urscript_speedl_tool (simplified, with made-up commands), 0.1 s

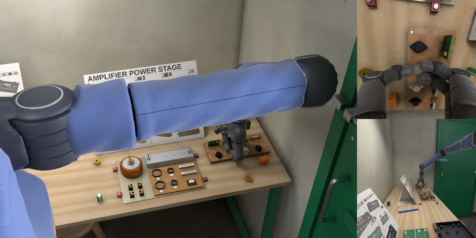R 194 1161 1159, -2 100 6, -22 -7 97, 9, tips 0 -16 158, 15 15 160, -15 15 160. Base. Camera 1180, 0 65 76, 100 1 0

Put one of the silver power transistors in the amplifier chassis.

speedl(in_tool([0.000, 0.000, 0.000, 0.00, 0.00, 0.00]), a=5)
rq_move(246)
set_thumb([0.000, 0.011, -0.021])
set_index([0.000, 0.003, -0.016])
set_middle([0.000, -0.016, -0.013])
set_base([0.000, 0.000, 0.00])
